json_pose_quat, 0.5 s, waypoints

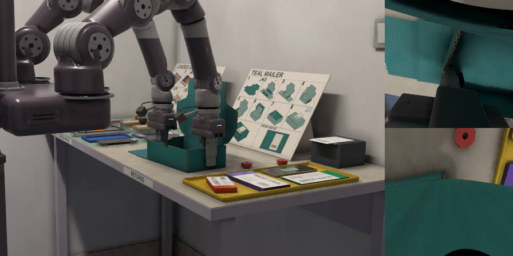R 471 -101 26, 1 -3 -100, 4 -100 3, 14. L 440 104 22, -2 0 -100, 4 -100 0, 0. Base. Camera -415 -1303 352, 56 81 -15, 82 -57 1
{"right": {"position": [0.471, -0.101, 0.026], "rotation": [0.014, 1.000, 0.018, 0.004], "gripper": 0.014}, "left": {"position": [0.440, 0.104, 0.022], "rotation": [0.000, 1.000, 0.021, -0.009], "gripper": 0.000}, "base": [0.000, 0.000, 0.000]}

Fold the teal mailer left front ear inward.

{"right": {"position": [0.471, -0.101, 0.025], "rotation": [0.018, 1.000, 0.020, 0.002], "gripper": 0.009}, "left": {"position": [0.421, 0.073, 0.023], "rotation": [0.002, 1.000, 0.022, -0.008], "gripper": 0.005}}
